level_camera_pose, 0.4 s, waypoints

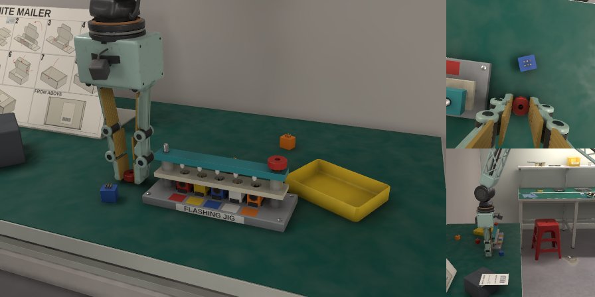R -171 386 757, 0 100 0, -93 0 37, 28. Camera 416, 0 42 91, 100 1 0
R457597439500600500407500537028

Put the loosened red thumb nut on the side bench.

R457597439500600500407500536046
